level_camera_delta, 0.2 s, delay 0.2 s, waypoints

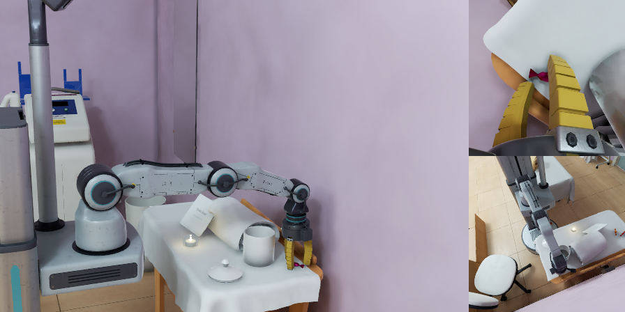R 218 808 1712, 4 100 2, -100 4 1, 46. Camera 1584, 1 26 97, 100 -3 0

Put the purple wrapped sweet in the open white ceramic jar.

R501499500501500498490
